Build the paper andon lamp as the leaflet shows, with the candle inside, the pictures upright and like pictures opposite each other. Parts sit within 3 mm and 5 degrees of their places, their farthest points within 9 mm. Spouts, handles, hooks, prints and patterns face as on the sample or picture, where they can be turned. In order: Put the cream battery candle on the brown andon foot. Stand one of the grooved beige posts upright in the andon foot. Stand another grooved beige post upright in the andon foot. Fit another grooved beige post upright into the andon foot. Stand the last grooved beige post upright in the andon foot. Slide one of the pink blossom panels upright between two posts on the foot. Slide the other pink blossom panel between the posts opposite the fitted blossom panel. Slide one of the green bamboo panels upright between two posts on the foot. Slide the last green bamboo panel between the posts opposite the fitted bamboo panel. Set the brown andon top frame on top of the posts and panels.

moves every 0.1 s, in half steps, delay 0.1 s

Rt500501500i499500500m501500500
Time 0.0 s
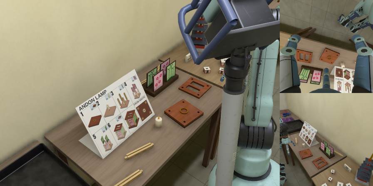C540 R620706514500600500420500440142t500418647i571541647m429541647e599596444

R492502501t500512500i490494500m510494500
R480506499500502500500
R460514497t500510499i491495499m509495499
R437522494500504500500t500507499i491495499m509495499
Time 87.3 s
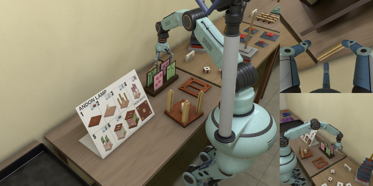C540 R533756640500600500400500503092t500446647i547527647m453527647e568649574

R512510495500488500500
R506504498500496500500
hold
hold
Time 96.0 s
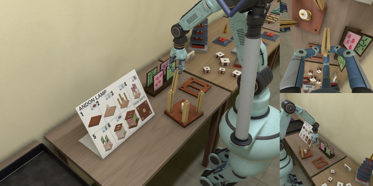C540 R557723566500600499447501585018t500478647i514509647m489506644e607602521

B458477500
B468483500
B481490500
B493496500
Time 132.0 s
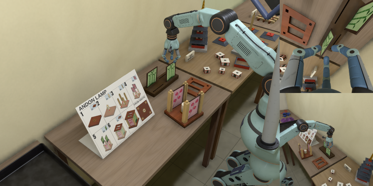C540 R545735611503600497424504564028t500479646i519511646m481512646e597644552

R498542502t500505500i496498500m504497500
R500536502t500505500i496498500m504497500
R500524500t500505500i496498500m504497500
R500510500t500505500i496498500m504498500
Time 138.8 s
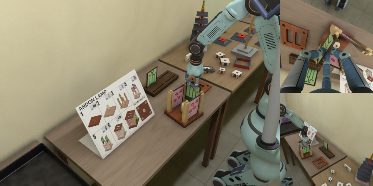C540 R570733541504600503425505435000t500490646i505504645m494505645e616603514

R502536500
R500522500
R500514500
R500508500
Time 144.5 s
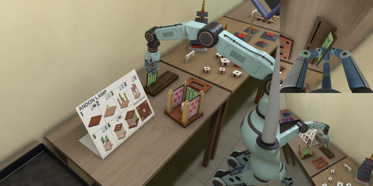C540 R515743594498600503424497565001t500489646i507504646m495504646e583655543

Rt500515492i483490488m517489487
R500498500
R500486500
R500468500
R500438500500506502500
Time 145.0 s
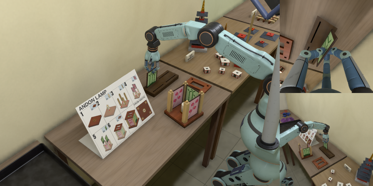C540 R515741594498600503424497565000t500489646i506504645m495504646e583654543

R502414500498514500500
R502394500498522500500
R500382498498526500500
R502376494498530500500
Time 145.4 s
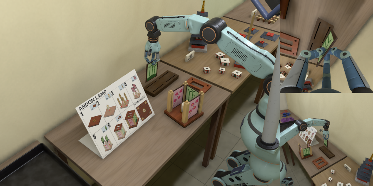C540 R515720594497600502433497574000t500490646i506504645m496504646e586647541

R507382485498536500500
R517392463498544500500
R530402438498554500500
R542428415496558498500
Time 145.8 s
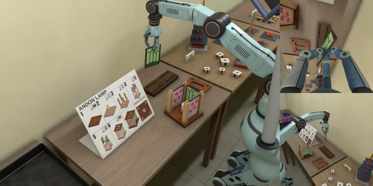C540 R517695588497600502458497591000t500490646i506504645m496504646e591632535

R549454400496560498500
R553476394498560498500
R555490392498558500500
R556496386496558500500
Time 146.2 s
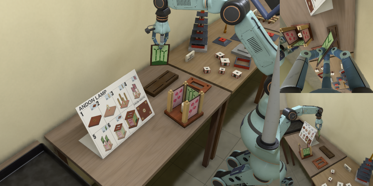C540 R528686566498600502502498600000t500490646i506504645m496504646e606611520

R556500386496556498500
R556502388496556498500
R555506390496558498500
R553514394496558498500
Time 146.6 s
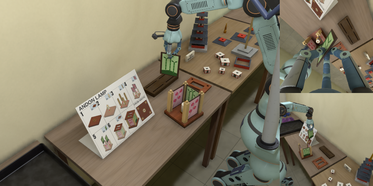C540 R541686541498600501544500590000t500490646i506504645m496504646e621600507

R549526400496556498500
R532544436496542498500
R514558473496526498500
R502546496498512498500
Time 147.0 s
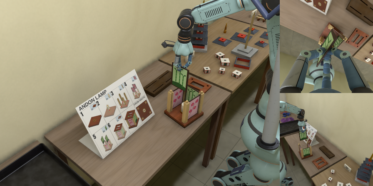C540 R550694523499600500573501568000t500490646i506504645m496504646e626597503

R498526502
R500512500
hold
hold
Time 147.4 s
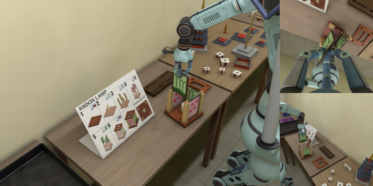C540 R550699523499600499575501566000t500490646i506504645m496504646e625597503

hold
hold
R500500500
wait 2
R498508500500502500500
R496514500500504500500
R498518500
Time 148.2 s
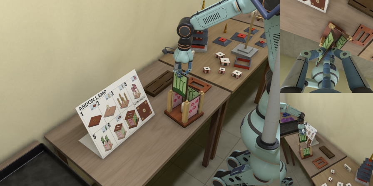C540 R549700523499600499576501565000t500490646i506504645m496504646e624598504

R500518498
R500518500
R500516500
R500510500
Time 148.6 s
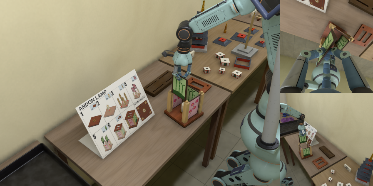C540 R549704523499600499576501565000t500490646i506504645m496504646e622599504

hold
hold
hold
R500508500
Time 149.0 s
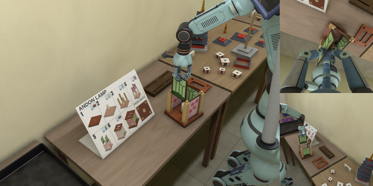C540 R549705523499600499576501565000t500490646i506504645m496504646e622599504

R502518502498500502500
R502532502
R504546502498500502500
R502558500
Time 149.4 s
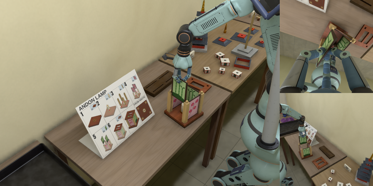C540 R549710523498600498576503565000t500490646i506504645m496504646e619600505

R500564500500500502500
R500568500
R500566500
R500564500
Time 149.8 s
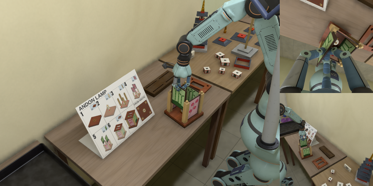C540 R550725523498600498576503565000t500490646i506504645m496504646e612604508

R500558500
R502548500
R502534500
R500522500
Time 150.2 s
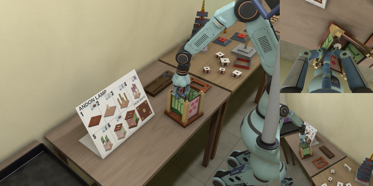C540 R550736523498600498576503565000t500490646i506504645m496504646e605608510

R500516500
hold
hold
Rt500511494i487492492m513492491
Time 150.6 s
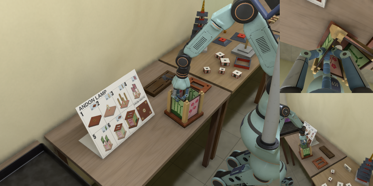C540 R550739523497600498576504565001t500489646i507504646m495504646e604609511

R500500500t500504498i495497497m504497497
Rt500499500i501500500m499500500
Rt500497500i503501500m497501500
Rt500495500i504502500m496502500
Rt500495500i505502500m493503500
Rt500497500i504502501
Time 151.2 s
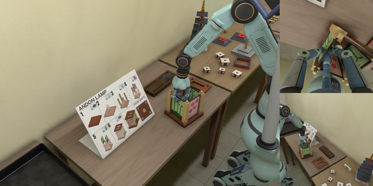C540 R550739523497600498576504565010t500484647i510506646m491506646e604609511

Rt500500501i503502501
Rt500501500
R500498500t500496500i506503501m494503501
R500488500t500484499i516509500m485509500
R500472500t500473500i525514500m475514500
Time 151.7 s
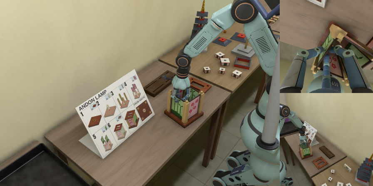C540 R550739523497600498576504565021t500481647i516509647m484509647e605608510

R500446500t500476500i522513500m478512500
R500424504
R516426531500498500500
R535444566500494498500
